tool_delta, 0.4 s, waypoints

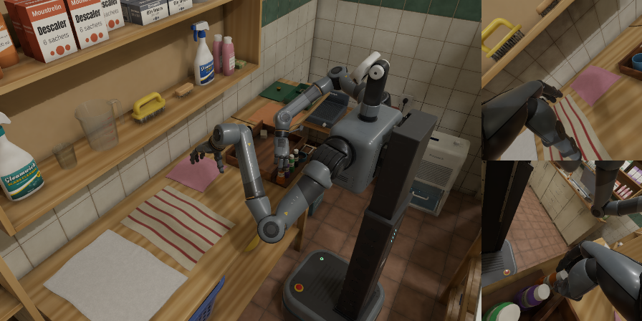R 182 1053 1274, -7 100 -3, -7 -4 -100, 14, tips 17 32 123, 25 63 124, 6 62 124, -14 43 56. L -123 885 1090, 0 100 0, 77 0 -64, 96, tips 17 13 122, 29 -106 123, 6 -107 125, -18 -107 121. Base. Camera 1969, 0 62 78, 100 0 0

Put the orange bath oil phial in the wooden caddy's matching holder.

R500500505500501500501t500499500i500501500m500501500r500500500 L500500500 B500500500
